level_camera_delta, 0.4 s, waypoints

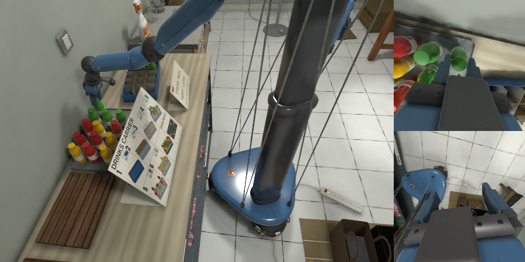R 685 787 1272, 0 100 0, 97 0 25, 94. L -571 843 948, -25 97 3, 9 0 100, 38. Base. Camera 1761, -5 76 65, 100 7 0

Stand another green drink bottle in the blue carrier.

R500500500 L500500500500500500488 B500500500
